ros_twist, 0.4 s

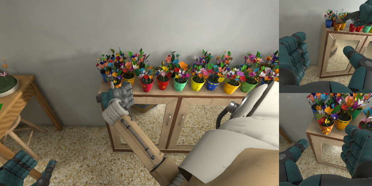R 579 -362 990, 73 -49 -48, -54 -84 3, 97, tips 0 -63 181, 43 60 184, 14 60 184, -14 60 184, -43 60 184. L 528 73 925, 55 -84 -3, -83 -54 15, 98, tips 0 63 181, 43 -60 184, 14 -60 184, -14 -60 184, -43 -60 184. Camera 77 -57 1554, 52 -50 -70, -69 -72 0

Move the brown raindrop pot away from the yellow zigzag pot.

right_twist: {linear: {x: -0.004, y: 0.005, z: -0.002}, angular: {x: 0.06, y: 0.00, z: -0.05}}
right_gripper: {position: 0.098}
right_thumb: {thumb_x: 0.000, thumb_y: 0.000, thumb_z: 0.000}
right_index: {index_x: 0.000, index_y: 0.000, index_z: 0.000}
right_middle: {middle_x: 0.000, middle_y: 0.000, middle_z: 0.000}
right_ring: {ring_x: 0.000, ring_y: 0.000, ring_z: 0.000}
right_little: {little_x: 0.000, little_y: 0.000, little_z: 0.000}
left_twist: {linear: {x: 0.000, y: 0.000, z: 0.000}, angular: {x: 0.00, y: 0.00, z: 0.00}}
left_gripper: {position: 0.099}
left_thumb: {thumb_x: 0.000, thumb_y: 0.000, thumb_z: 0.000}
left_index: {index_x: 0.000, index_y: 0.000, index_z: 0.000}
left_middle: {middle_x: 0.000, middle_y: 0.000, middle_z: 0.000}
left_ring: {ring_x: 0.000, ring_y: 0.000, ring_z: 0.000}
left_little: {little_x: 0.000, little_y: 0.000, little_z: 0.000}
